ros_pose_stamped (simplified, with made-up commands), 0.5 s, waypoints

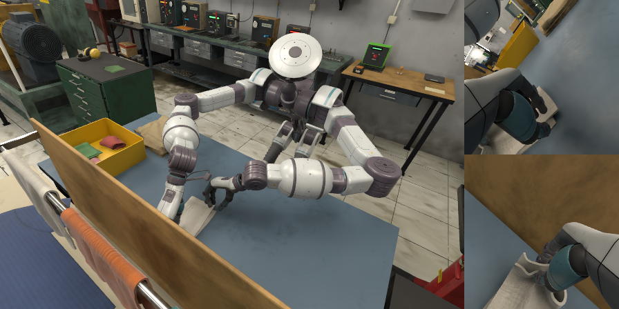R 1005 17 88, 7 2 -100, 96 26 7, 0, tips 22 48 153, 33 67 155, 6 66 154. L 796 44 52, 28 -7 -96, -6 99 -9, 18, tips 21 -39 153, 29 -77 154, 6 -78 155. Base. Camera 1312 462 825, -65 -45 -61, -60 80 5
right_pose: {position: {x: 1.0051, y: 0.0171, z: 0.0876}, orientation: {x: 0.610, y: 0.792, z: 0.030, w: 0.020}}
right_gripper: {position: 0.0000}
right_thumb: {thumb_x: 0.0222, thumb_y: 0.0485, thumb_z: 0.1533}
right_index: {index_x: 0.0325, index_y: 0.0668, index_z: 0.1550}
right_middle: {middle_x: 0.0056, middle_y: 0.0664, middle_z: 0.1542}
left_pose: {position: {x: 0.7959, y: 0.0443, z: 0.0524}, orientation: {x: -0.038, y: 0.989, z: -0.042, w: 0.139}}
left_gripper: {position: 0.0185}
left_thumb: {thumb_x: 0.0210, thumb_y: -0.0387, thumb_z: 0.1535}
left_index: {index_x: 0.0295, index_y: -0.0775, index_z: 0.1543}
left_middle: {middle_x: 0.0059, middle_y: -0.0776, middle_z: 0.1548}
base: {forward: 0.0000, left: 0.0000, turn_left: 0.000}

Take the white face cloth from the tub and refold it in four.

right_pose: {position: {x: 1.0050, y: 0.0173, z: 0.0878}, orientation: {x: 0.609, y: 0.792, z: 0.030, w: 0.021}}
right_thumb: {thumb_x: 0.0250, thumb_y: 0.0785, thumb_z: 0.1403}
right_index: {index_x: 0.0288, index_y: 0.0474, index_z: 0.1467}
right_middle: {middle_x: 0.0066, middle_y: 0.0564, middle_z: 0.1492}
left_pose: {position: {x: 0.7958, y: 0.0573, z: 0.0580}, orientation: {x: -0.152, y: 0.980, z: -0.104, w: 0.070}}
left_gripper: {position: 0.0161}
left_thumb: {thumb_x: 0.0217, thumb_y: -0.0408, thumb_z: 0.1527}
left_index: {index_x: 0.0294, index_y: -0.0764, index_z: 0.1543}
left_middle: {middle_x: 0.0059, middle_y: -0.0775, middle_z: 0.1543}
base: {forward: 0.0000, left: -0.0001, turn_left: 0.000}
